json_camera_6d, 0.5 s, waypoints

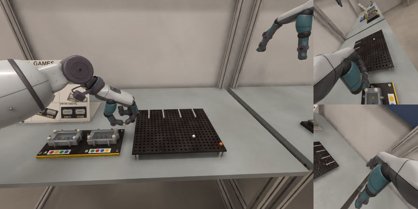R 455 -199 540, 0 85 52, -39 -48 79, 119, tips 21 -14 152, 30 130 154, 6 130 155. L -126 75 572, 0 86 52, -92 21 -34, 0, tips 24 -44 133, 27 -70 136, 9 -56 80. Base. Head -23 31. Camera 1247, 0 -86 -52
{"right": {"position": [0.455, -0.199, 0.540], "rotation": [-0.919, 0.205, -0.336, -0.394, -0.477, 0.786], "gripper": 0.119, "thumb": [0.021, -0.014, 0.152], "index": [0.030, 0.130, 0.154], "middle": [0.006, 0.130, 0.155]}, "left": {"position": [-0.126, 0.075, 0.572], "rotation": [0.401, 0.475, -0.784, -0.916, 0.208, -0.343], "gripper": 0.000, "thumb": [0.024, -0.044, 0.133], "index": [0.027, -0.070, 0.136], "middle": [0.009, -0.056, 0.080]}, "base": [0.000, 0.000, 0.000], "head": [-0.405, 0.543]}

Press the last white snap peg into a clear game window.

{"right": {"position": [0.455, -0.199, 0.540], "rotation": [-0.919, 0.206, -0.335, -0.393, -0.476, 0.786], "gripper": 0.119, "thumb": [0.021, -0.014, 0.152], "index": [0.030, 0.130, 0.154], "middle": [0.006, 0.130, 0.155]}, "left": {"position": [-0.243, 0.069, 0.583], "rotation": [0.299, 0.487, -0.821, -0.954, 0.149, -0.260], "gripper": 0.000, "thumb": [0.025, -0.051, 0.131], "index": [0.028, -0.063, 0.132], "middle": [0.009, -0.055, 0.079]}, "base": [0.000, 0.000, 0.000], "head": [-0.405, 0.544]}
